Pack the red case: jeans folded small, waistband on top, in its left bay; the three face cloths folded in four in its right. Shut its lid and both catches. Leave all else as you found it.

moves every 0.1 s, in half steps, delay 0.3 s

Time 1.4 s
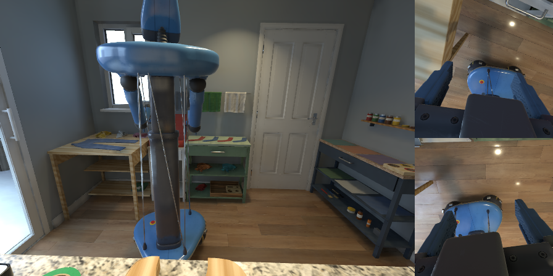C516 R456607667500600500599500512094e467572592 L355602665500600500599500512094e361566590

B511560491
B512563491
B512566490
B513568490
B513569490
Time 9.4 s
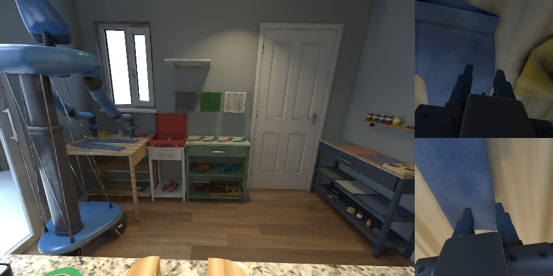C516 R294635712500600499514501599035e295554635 L189635721500600499499501600035e188550646

hold
hold
hold
R500504500 L500504500
R500506500 L500506500
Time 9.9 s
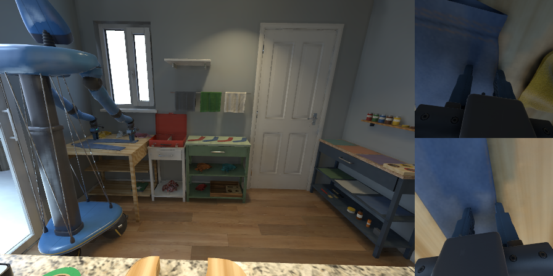C516 R294640712500600500514500599035e295552638 L189640722500600500497500600035e188546650

hold
hold
hold
R500504498500500500490 L500502498500500500490
R501504494502500500490 L499502494500500500490
R501504492500500500490 L499502492500500500490
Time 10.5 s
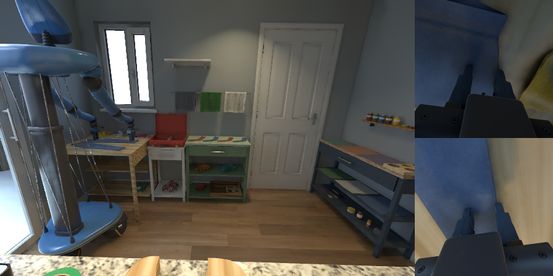C516 R294640712500600500514500599035e295551638 L189640722500600500497500600035e188545651

R501504492 L499502492
R501504492500500500490 L499502494500500500490
R501504494502500500490 L499502494500500500490
R501504494500500500490 L499502494500500500490
R501504494500500500492 L499502496500500500492
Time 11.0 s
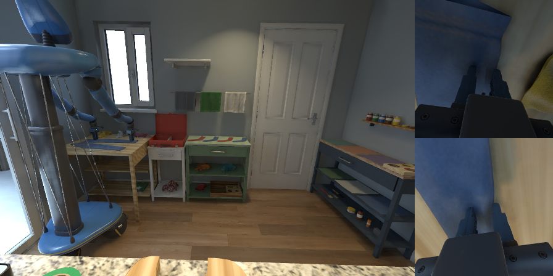C516 R294640710500600500514500599024e295554636 L189640720500600500497500600025e188549647

R501504496500500500493 L499502496498500500492
hold
hold
hold
hold
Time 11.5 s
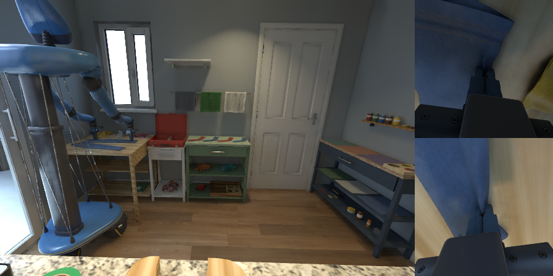C516 R294640709500600500514500599005e295556634 L189640719500600500497500600006e188551646

R502490498502500500500 L500490500504502501500
R501474496506500499500 L500478498508504501500
R499460494512500498500 L499466494510504498500
R498450488514500497500 L498456490512504498500
R498444478514500497500 L497452482514506499500
R497444472514500497500 L496452476516506499500
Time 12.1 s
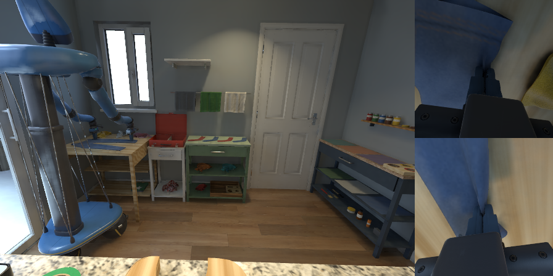C516 R294637709500600503514497599005e294561627 L189637719501600503499497600006e188558638

R496448466516500497500 L495454472516504499500
R495450462516500497500 L496456468516506499500
R496454456514500497500 L495460462516506499500
R495458450514500497500 L494464458516506499500
R494466444516500497500 L494470456514504499500
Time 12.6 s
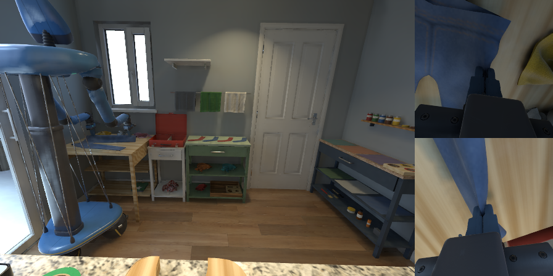C516 R293622702503598518514482597005e294572610 L188625713503598517503482598006e187570621

R493470440516500499500 L493474452514504501500
R493476438516500499500 L492480449516506501500
R493482438516500497500 L492486447516506499500
R492490436514500497500 L492490447516506499500
R490496435514500497500 L492496449514504501500
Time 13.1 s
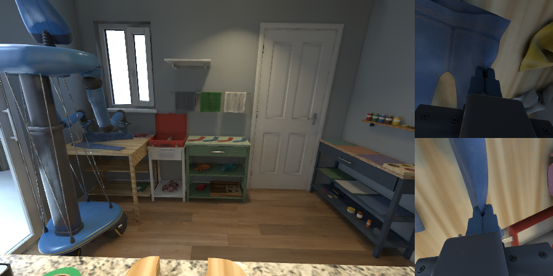C516 R291612687504595532514468594005e294579589 L186616701504595532508468594006e187578602

R491502441514500497500 L493502452514504501500
R495506450512500498500 L494504458512504500500
R497504472 L496502476506502501500
R499500492502500500500
hold
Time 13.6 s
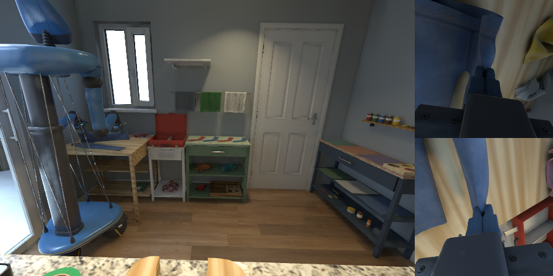C516 R288610670507589545513455588005e296581567 L184615687507589545512455588006e187581582

L500502502
hold
R502500498
hold
L500498498
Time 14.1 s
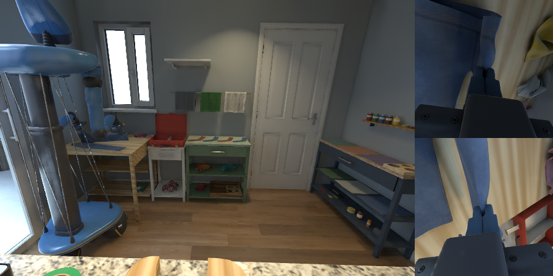C516 R288611669507588546512453588005e296581565 L184615685507588546513453588006e187581581

hold
hold
hold
hold
hold
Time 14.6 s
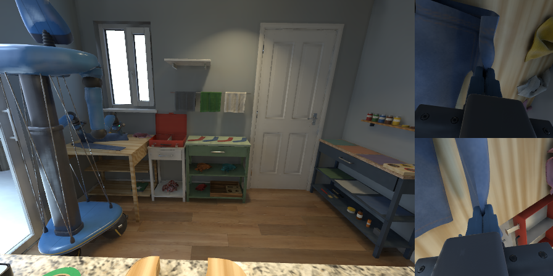C516 R288611668507588546512453588005e296581565 L184615685507588546513453587006e187581580

R499502486504500499500 L497502486504502499500
R497510472508500501500 L495508472510502500500
R494520458512500500500 L495514460513504502500
R492530449516500497500 L494516454514504501500
R494536448516500497500 L494522456514504501500
R493538452514500499500 L495528462514504501500
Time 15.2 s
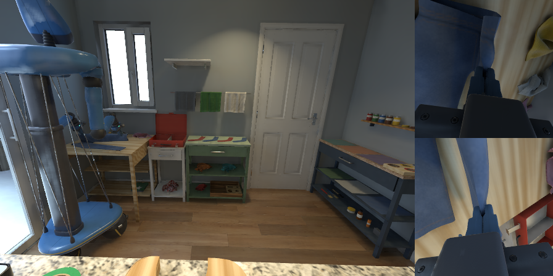C516 R287613665507586550512450586005e298580556 L183616681507586550514449585006e188581572

R494542454512500498500 L494532467513504502500
R494546454508500499500 L495534471509504502500
R496546458 L498536476
R497542460 L498536480502504502500
R496538466 L497536484501504504500
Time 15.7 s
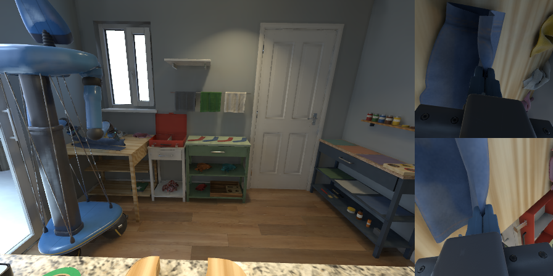C516 R285622652509580560511440579005e305575541 L182622671509580559518440578006e192579558

R497534472 L498536488
R498528478 L499534492500502502500
R497522482 L497530496500504502500
R498512490 L498518498
hold
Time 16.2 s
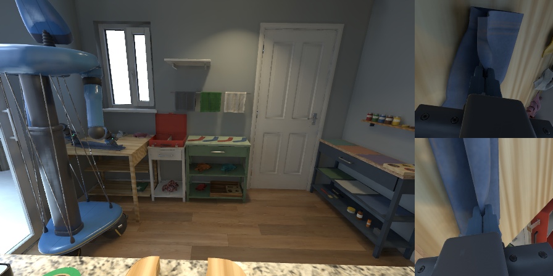C516 R284634642509579561511439578005e312572535 L181633666509579561521439576006e193577553

L500500500
hold
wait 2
R502498500496500501512 L500498500496500503512
R500500500492500501500 L500496500492500501500
R500500500484500501500 L500498502484500503500
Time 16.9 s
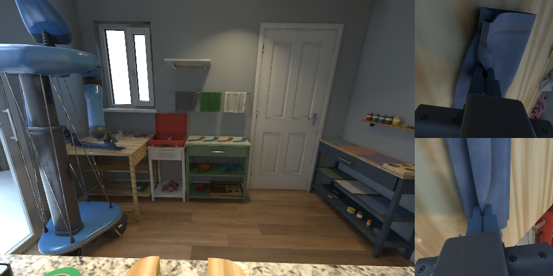C516 R284636640509579561511439578005e313571535 L181637665509579561523439576006e194577553

R500500500476500502500 L500500500476500504500
R499502496470500503500 L499502494470500503500
R498504488468500504500 L498504488468500504500
R496502480470500503500 L497504482470500503500
R495502474472500503500 L495502474472500503500
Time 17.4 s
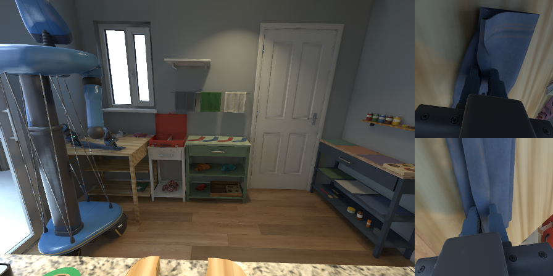C516 R284636640507587549512451586017e307574538 L181636665507587549525451583018e191579559

R497504470474500503500 L497502470474500503500
R497502470478500504500 L497500470476500504500
R496500468482500503500 L496500466482500503500
R496496468488500502500 L496498466488500500500
R497488470 L497488470
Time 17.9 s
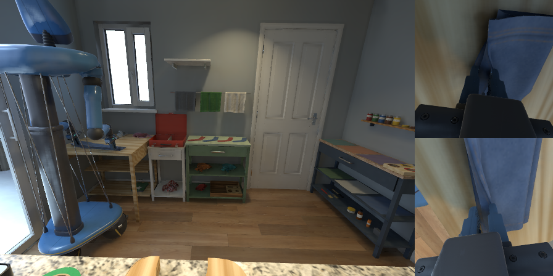C516 R283637633504597524514475596017e304576543 L180637659504597525526475593018e189580566

R498476476498500500503 L498476476498500500503
R505460493 L504460489
R515448516500500500509 L513448502500500500508
R527444536 L525444514
R535444548500500498506 L532444520500500500510
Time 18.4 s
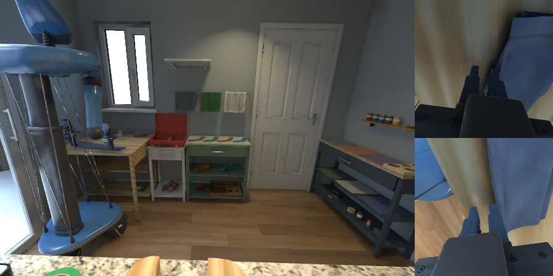C516 R282633626502599517514483598017e305575540 L179633651503599517526483595018e190580563

R543446557 L539446523
R548450560500500500505 L543450523500500500505
R545460555 L540460521
R535472546 L532472517
R519486527 L518486509
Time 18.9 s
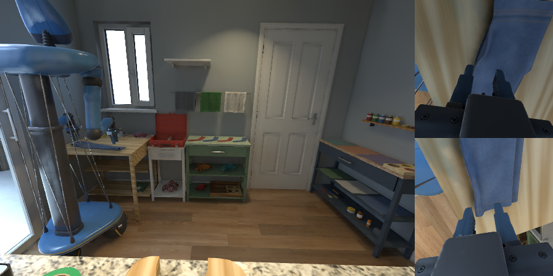C516 R291618638502598517514483598037e297579552 L187618656502598517526483595038e188580569

hold
hold
R500500498
hold
hold
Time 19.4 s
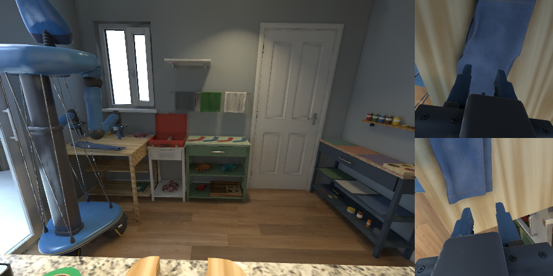C516 R297613646502599517514483598037e295580559 L193613659502598517526483595038e187581573

L500500502
L501500504
R500498500
hold
hold
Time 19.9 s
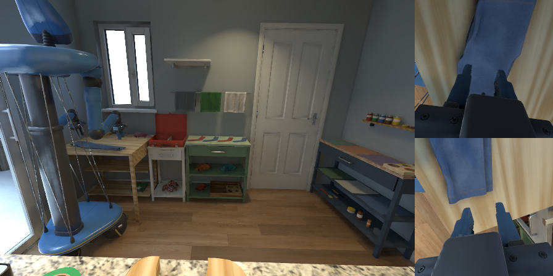C516 R297614645502598517514483598037e295580559 L193613659502598517526483595038e187581573

hold
R500502500498508500500 L496498501500504500500
R498506498498518502503 L494496503500508502500
R497510496497526505500 L491492506503510504500
R497512496495532507500 L489490506505512503503
R498512498495534507500 L489490506505514503500
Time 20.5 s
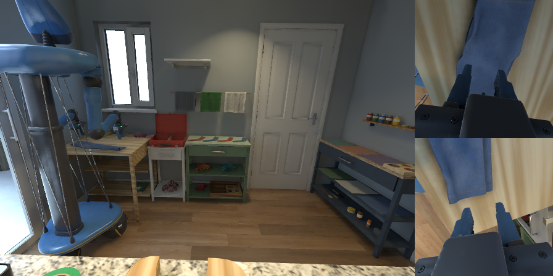C516 R298614645503599517516483597037e295580560 L193613659503598517527482595038e187581573

R498512498495534507500 L489490506505514505500
R497512496495534507500 L489490508505514505500
R497512496495534507500 L489490508503514504500
R498512498495534507500 L489490508503514504500
R498512498495534507503 L487490506505514503500
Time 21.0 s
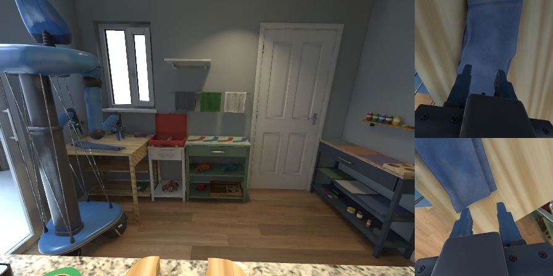C516 R297617645501599512547489587040e295580561 L190611661501598521540480589041e188581574

R498512498495534507500 L487490506505512503500
R497510496495534507504 L489490506505512505503
R497512496495534507500 L489488508505514505500
R498512498495534507500 L489490508503514504504
R496512499495534507500 L489490508503514504500
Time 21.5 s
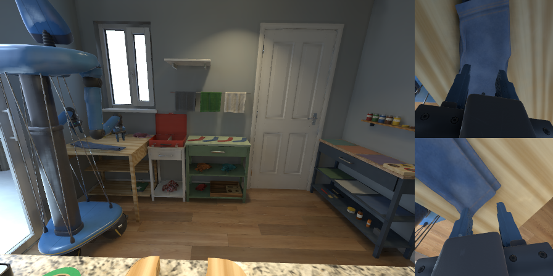C516 R296621644497600508574497568042e295580562 L187608663501597524552478583041e188581575

R496512499495534507500 L489490506505514503500
R496512499495534507500 L489490506505514503500
R498510498495534507503 L489490506503514506500
R497512496495534507500 L489490508503512506500
R496512499495532507504 L489490506505512503503
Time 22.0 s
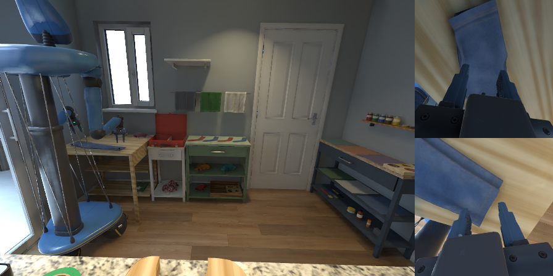C516 R295624644493600505591505540044e295581563 L184605665501596528563477574045e188581576

R496512499495532507500 L489490506505514503500
R498510498495534507505 L491490506505514503504
R497512496493534507500 L489490508505514503500
R498512498495532505500 L489490506503512504505
R496508501497528505500 L493492505503510504500
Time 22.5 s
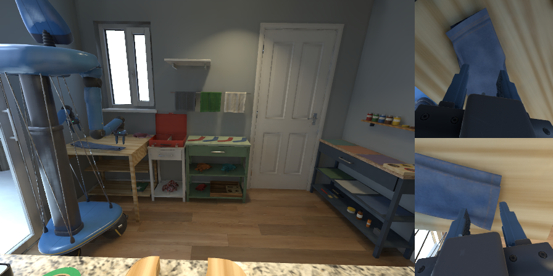C516 R294627643487599503599513509049e294581563 L181603667501595532573477564045e188581577

R498506500497520505500 L495494505503508504500
R500504498498510502500
R500500500500504500500 L498498500500502500500
hold
hold
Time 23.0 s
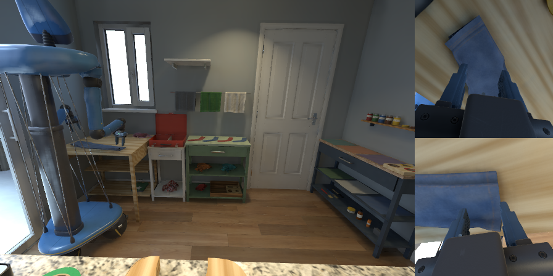C516 R293630643483598503597517483049e294580562 L179601669502594534580478556050e188581578

R502514500
R504526501
R504530501
R504530501
R504530501
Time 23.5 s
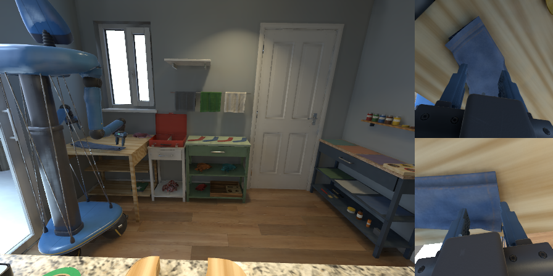C516 R294632643483599503597517482049e294580562 L178600669502594534580478556050e188581578

R503528504
R502516502
hold
hold
hold
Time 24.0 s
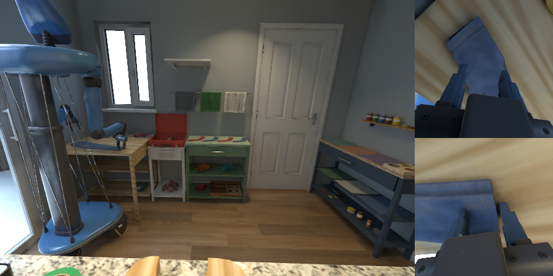C516 R295640644483599503597517482049e294580563 L178600669502594534580478556050e188581578

R500506500499500492500
R498506500497500486493
R496506501498500490500
R492502501500500498484
R490502502501500504500
R490502502501500506490
